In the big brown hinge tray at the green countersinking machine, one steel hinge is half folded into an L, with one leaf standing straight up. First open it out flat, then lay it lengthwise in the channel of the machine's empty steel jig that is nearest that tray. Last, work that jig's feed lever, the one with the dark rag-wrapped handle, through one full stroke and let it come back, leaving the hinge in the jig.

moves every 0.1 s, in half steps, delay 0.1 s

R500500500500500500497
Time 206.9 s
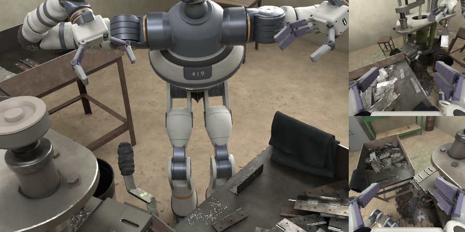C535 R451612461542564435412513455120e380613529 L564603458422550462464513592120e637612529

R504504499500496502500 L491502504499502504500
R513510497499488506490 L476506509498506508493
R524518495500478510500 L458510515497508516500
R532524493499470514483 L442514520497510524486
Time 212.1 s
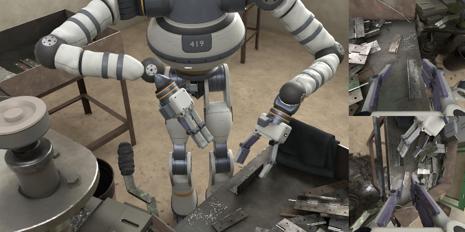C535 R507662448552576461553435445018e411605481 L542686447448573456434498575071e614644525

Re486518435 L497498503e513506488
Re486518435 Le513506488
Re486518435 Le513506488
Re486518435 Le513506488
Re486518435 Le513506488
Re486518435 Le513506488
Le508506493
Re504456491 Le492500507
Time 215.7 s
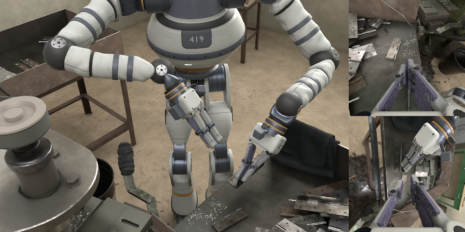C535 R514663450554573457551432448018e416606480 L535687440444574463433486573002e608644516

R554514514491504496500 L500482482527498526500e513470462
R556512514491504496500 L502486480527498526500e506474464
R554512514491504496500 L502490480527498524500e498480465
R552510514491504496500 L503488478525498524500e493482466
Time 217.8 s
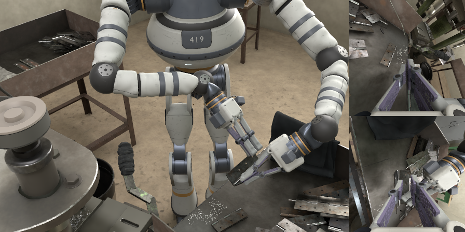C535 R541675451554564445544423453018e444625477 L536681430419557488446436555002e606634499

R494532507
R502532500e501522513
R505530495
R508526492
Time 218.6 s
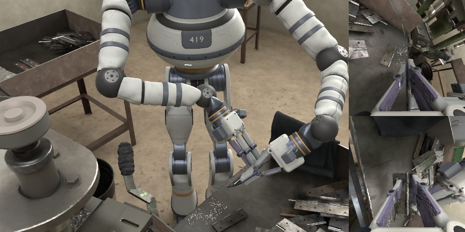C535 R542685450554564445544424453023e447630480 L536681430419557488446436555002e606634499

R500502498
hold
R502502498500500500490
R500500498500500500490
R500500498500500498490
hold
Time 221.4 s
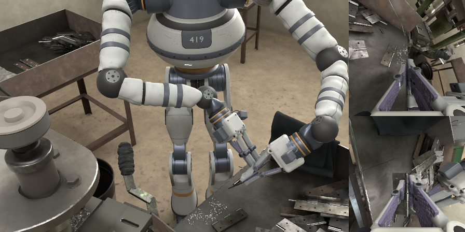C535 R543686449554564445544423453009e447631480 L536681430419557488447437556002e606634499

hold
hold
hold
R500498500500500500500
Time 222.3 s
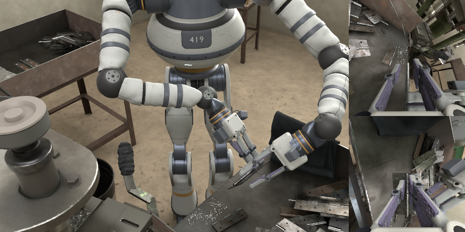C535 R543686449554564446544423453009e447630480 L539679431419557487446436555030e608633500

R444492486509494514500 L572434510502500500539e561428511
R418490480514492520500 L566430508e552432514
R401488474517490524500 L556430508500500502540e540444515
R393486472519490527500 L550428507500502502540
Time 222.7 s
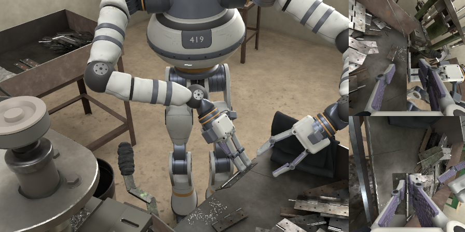C535 R529684446549574454554433449009e437619476 L553665433419557487446436554076e621618503

R391484472519490527500 L544434506500502500540
R395486475519490527500e453416490 L534448505502502500534
R393486472519490527500e460424495 L521466505
R393486472519490527500e466430499
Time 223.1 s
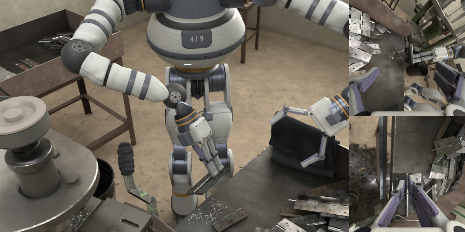C535 R509682441538587468568450446009e427603473 L560655434419557488447435555120e625612505

R394484470519490527500e471434504
R393488472519490527500e476450507 L500500500500500500500
R391492472518490529500
R393498474519490527500 L500502500
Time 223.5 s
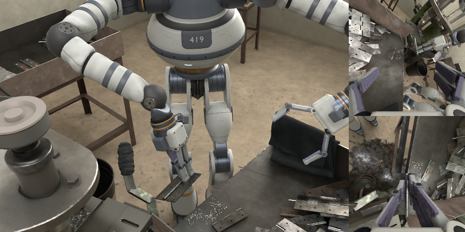C535 R488679436525595481578469446009e422593475 L561654434419557488447435555120e625612506

R393504472519490527500
R391506472517490526500
R390512478517490526500
R390514486513492523500
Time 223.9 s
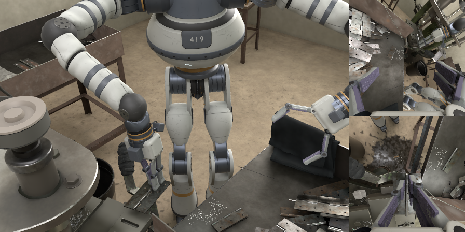C535 R468680431510599494585489449009e420591476 L560654434419557488447435555120e625612506

R403516495510494519500
R422514501508496512500
R448510505
R473504502501498504500
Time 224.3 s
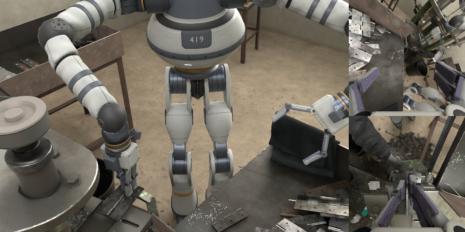C535 R453683430502600500588499452009e417592477 L560654434419557488447435555120e625612506

hold
hold
hold
R498500500
R494502501
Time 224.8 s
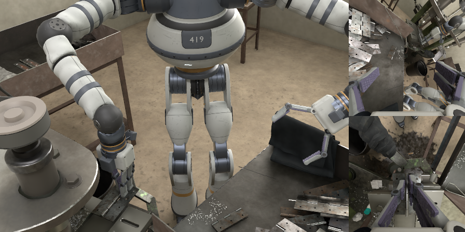C535 R451684430500600500588500452009e416592477 L560654434419557488447435555120e625612506

R491506502
R489506504
R489506504
R489504502
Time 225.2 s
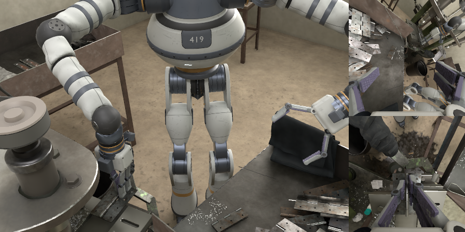C535 R449685431500600500588500452009e415593478 L560654434419557488447435555120e625612506

R492506498500502502500
R495508495
R497510495
R498510498
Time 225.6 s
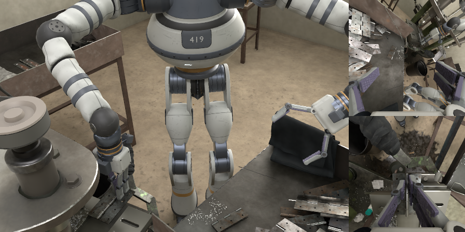C535 R448686431500600500587501451009e416594478 L560654434419557488447435555120e625612506

R500510500
R500510500
R500498500
R500496500
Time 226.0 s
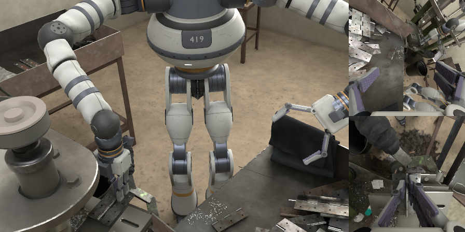C535 R448688430499600500587501451009e416594478 L560654434419557488447435555120e625612506

hold
hold
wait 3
R502498498
R507496497
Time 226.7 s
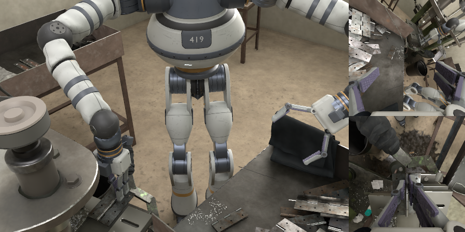C535 R448687430500600500587500451009e416594478 L560654434419557488447435555120e625612506

R509494498498500498500
R511496498
R507500497
R504504499
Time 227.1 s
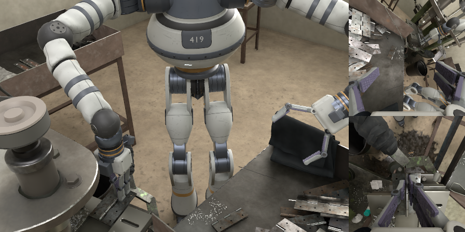C535 R450687430501600500587499451009e417594478 L560654434419557488447435555120e625612506

R500506498
R500508500
R500508500
R502508500
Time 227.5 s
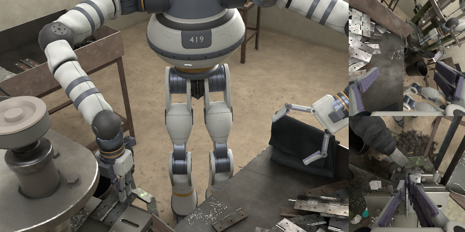C535 R450688430501600500587499451009e417595477 L560654434419557488447435555120e625612506

R500506500
R500508502
R500508502 L500500500
R500498500
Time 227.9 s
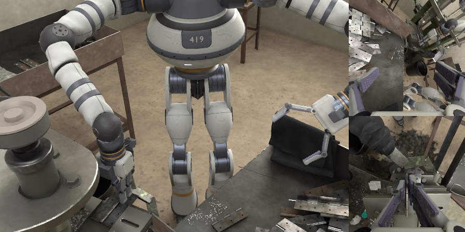C535 R450689430501600499587499451009e417596477 L560654434419557488447435555120e625612506

hold
hold
hold
hold
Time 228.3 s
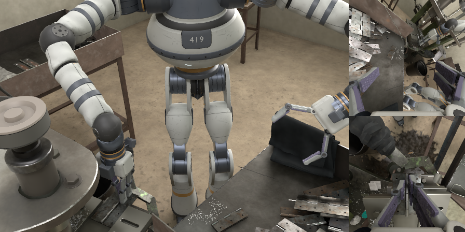C535 R450689430501600500587499451009e417596477 L560654434419557488447435555120e625612506

hold
R500500500500500502513
R500500502500500502509
R502490509493500505500
R506480518484500509503
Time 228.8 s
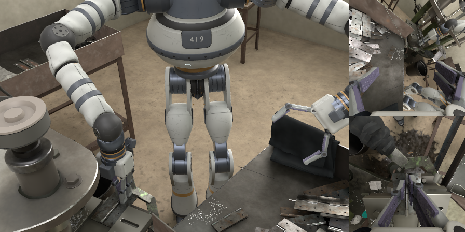C535 R450689430500600500587500451009e418596477 L560654434419557488447435555120e625612506

R508480520474500515500
R506488520471500518496
R504496517469500518500
R506496518469500518494
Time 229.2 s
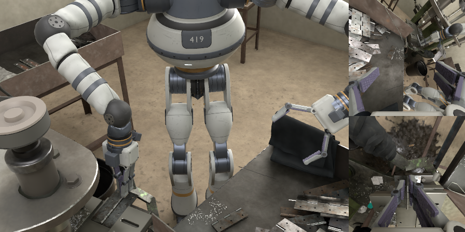C535 R451686434490598483588500452006e415589478 L560654434419557488447435555120e625612505

R506498518469500518500
R505498513469500518500
R500508502470500516500
R494512489470500516500
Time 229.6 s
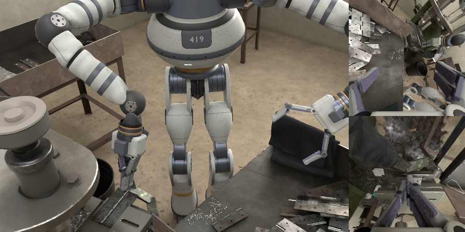C535 R452686437480592465588501452000e417589477 L560654434419557488447435555120e625612505

R484510470477500513500
R475502454481500510500
R467500444484500509500
R467500444484500509500
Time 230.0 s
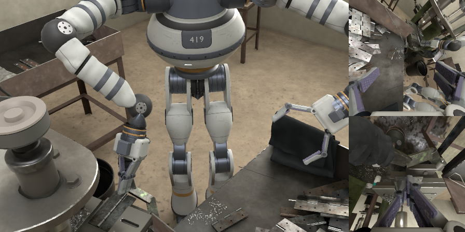C535 R449687430472582450587500452000e420593476 L560654434419557488447435555120e625612506

R467502444486500509500e502516500
R469502446486500507500
R478502462
R491502484495498503500
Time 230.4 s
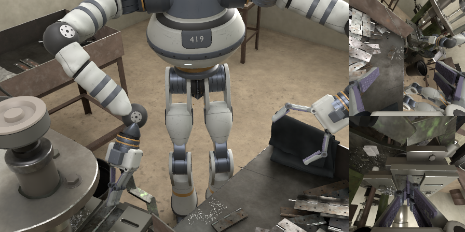C535 R443687420468575442587500451000e420595476 L560654434419557488447435555120e625612506

hold
hold
R504492509
R508482518500502500500
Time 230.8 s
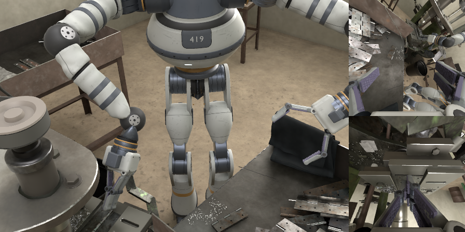C535 R443687419467574441588500452000e421595475 L560654434419557488447435555120e625612506

R512470527500504500500
R515464536500506500500
R515456551500508500500
R512452564502512500500
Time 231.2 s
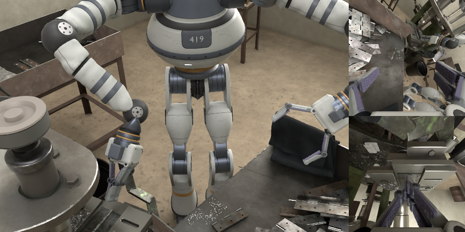C535 R445681425466574442587500450000e419591476 L560654434419557488447435555120e625612506

R510448574502512500500
R509450578502512500500e486478507
R513460581500512500500
R517472582502512500500
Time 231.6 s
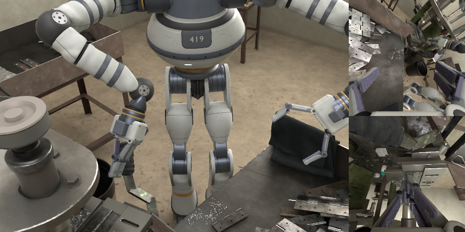C535 R447672437463574444583500445000e417586477 L560654434419557488447435555120e625612505

R525488583500512502500
R527506582502512502500
R518526565
R503536542
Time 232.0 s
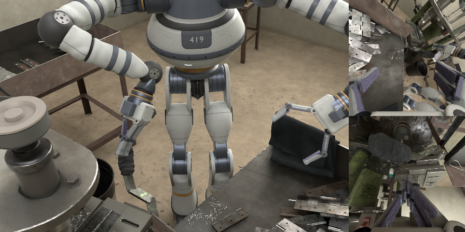C535 R451669453459574447579500439000e420588475 L560654434419557488447435555120e625612505

R490540525500502500500
R486538517
R486538517498500502500e499536504
R484542519497500505500e503542503
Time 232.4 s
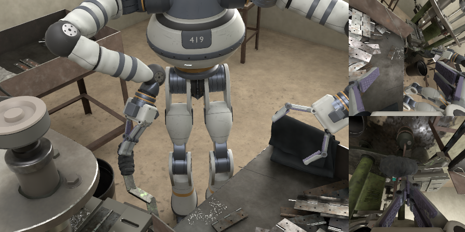C535 R451676459458574447578500437000e422594474 L560654434419557488447435555120e625612506

R480560524496500507500
R480564524496500507500
R483568523495500505500
R485568521497502505500
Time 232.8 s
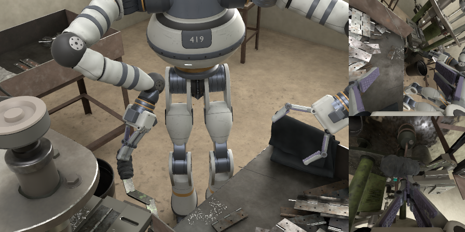C535 R448685463455568443578500438000e425605475 L560654434419557488447435555120e625612505

R488566518497502505500
R491558514499500504500
R494548511500500502500
R494538509502500502500
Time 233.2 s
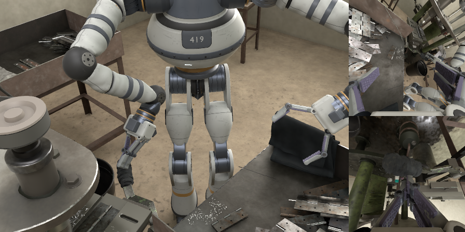C535 R446695465452564440578500437000e429613476 L561654434419557488447435555120e625612505

R497526505
hold
hold
hold
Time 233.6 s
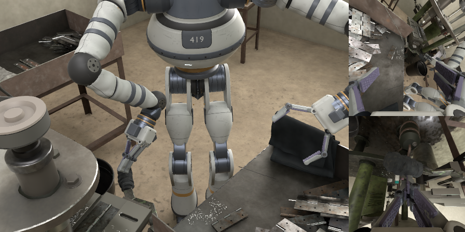C535 R446699465451563439578500437000e430616476 L561654434419557488447435555120e625612506

R497510503
R497516505502500500500
R497520505
R497522505
R497520503502500500500
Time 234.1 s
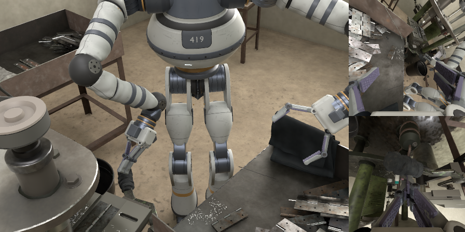C535 R445700466451562439578500438000e431617477 L561654434419557488447435555120e625612506

R497520503
R497522503502500500500
R498500500500500500500
R498500502502500498500
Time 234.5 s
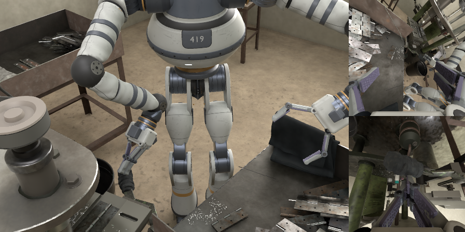C535 R445701466451561438578499438000e432619477 L561654434419557488447435555120e625612506

hold
hold
hold
hold
R498488500507502497500
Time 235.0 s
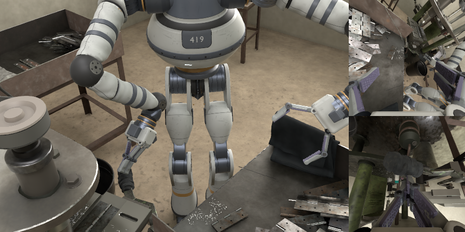C535 R446700466451561438578499438000e431618477 L561654434419557488447435555120e625612506

R500466498509502496500
R504446493511500494500
R506442489511500494500
R511440486511500494500
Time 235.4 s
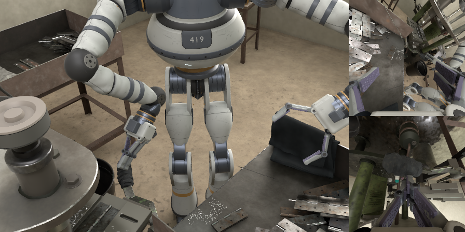C535 R446692465453566441578499437000e427608475 L560654434419557488447435555120e625612506

R512442482511500494500
R514448483510500494500
R512456482507500495500e483458502
R512466484507500497500
